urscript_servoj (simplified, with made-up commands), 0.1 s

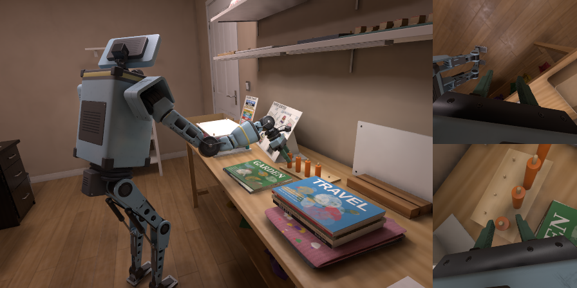R joints 39 40 24 72 1 -84 44, 429 -756 64, 12 -55 -83, -98 -21 -1, 46. L joints 106 66 -65 126 104 -108 -29, 361 299 292, 0 -2 -100, 100 -2 0, 50. Torso joints 468. Base. Camera -669 -1200 535, 73 61 -31, 62 -78 -7
right: servoj([0.6796, 0.6901, 0.4235, 1.2604, 0.0165, -1.4578, 0.7675])
right: rq_move(149)
left: servoj([1.8586, 1.1565, -1.1387, 2.2068, 1.8137, -1.8768, -0.5045])
left: rq_move(138)
set_torso([0.468])
set_base([0.000, 0.000, 0.0000])

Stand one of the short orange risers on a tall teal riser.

right: rq_move(241)
